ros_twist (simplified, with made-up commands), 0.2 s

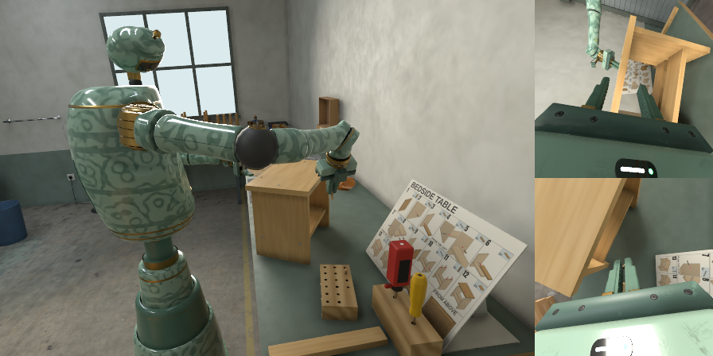R 558 -277 1085, 12 43 -89, 99 -13 7, 6. L 397 87 1090, 18 -98 0, 0 0 -100, 50. Base. Camera 73 -1051 1443, 31 89 -32, 93 -35 -7

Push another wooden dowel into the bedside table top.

right_twist: {linear: {x: 0.037, y: 0.175, z: 0.185}, angular: {x: 0.00, y: -0.12, z: 0.49}}
right_gripper: {position: 0.000}
left_twist: {linear: {x: 0.000, y: 0.000, z: 0.000}, angular: {x: 0.00, y: 0.00, z: 0.00}}
left_gripper: {position: 0.050}
cmd_vel: {linear: {x: 0.000, y: 0.000}, angular: {z: 0.00}}
